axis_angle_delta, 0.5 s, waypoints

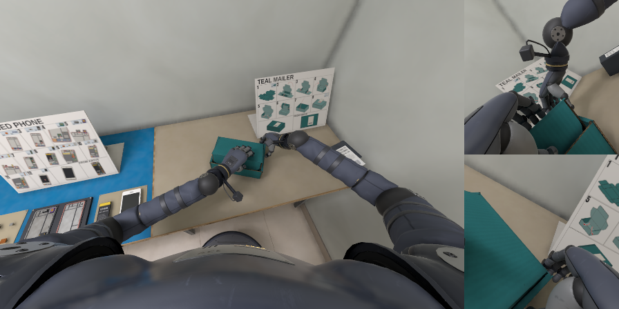R 556 -150 876, -5 20 -98, 97 25 0, 52, tips 15 13 124, 21 80 125, 4 80 125, -12 81 122, -27 82 109. L 458 -55 932, 45 -39 -80, -64 48 -60, 46, tips 17 -20 125, 21 -82 126, 4 -79 126, -12 -75 122, -27 -76 109. Base. Head 1 57. Camera 120 1 1508, 54 1 -84, 2 -100 0

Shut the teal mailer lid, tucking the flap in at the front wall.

right position: 0.0 0.0 0.0; gripper: 5.2; thumb: 0.0 0.0 0.0; index: 0.0 0.0 0.0; ring: 0.0 0.0 0.0
left position: -1.2 0.3 -1.1; rotation: 0.19 0.97 0.15 11.0; gripper: 6.2; thumb: -0.1 1.0 0.0; index: 0.0 -0.8 0.0; middle: 0.0 -0.6 -0.1; ring: 0.0 -1.1 0.0; little: 0.0 -1.0 0.0
base: 0.0 0.0 0.0
head: -0.2 -0.1
